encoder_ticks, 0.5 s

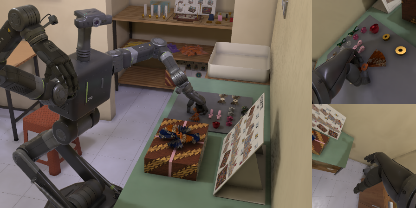R joints 19 125 28 73 120 -96 1, 352 -483 482, 0 0 -100, 100 0 0, 96, tips 15 -12 123, 21 106 124, 4 106 125, -13 107 122, -28 104 102. L joints 98 78 -104 121 47 -61 71, 472 366 4, 0 0 -100, -97 -26 0, 18, tips 17 -24 107, 17 -69 107, 7 -44 74, -10 -40 66, -21 -39 59. Torso joints 196. Base. Camera 1149 -1321 977, -43 78 -45, 87 49 1
2261,3470,2369,2878,3417,955,2059,96,15,-12,123,21,106,124,4,106,125,-13,107,122,-28,104,102,3168,2940,864,3420,2586,1350,2850,18,17,-24,107,17,-69,107,7,-44,74,-10,-40,66,-21,-39,59,196,0,0,2048

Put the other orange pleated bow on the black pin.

2261,3470,2369,2878,3417,955,2059,96,15,-12,123,21,106,124,4,106,125,-13,107,122,-28,104,102,3168,2940,864,3420,2586,1351,2851,9,17,-29,107,17,-61,108,7,-44,75,-10,-40,66,-21,-40,59,196,0,0,2048
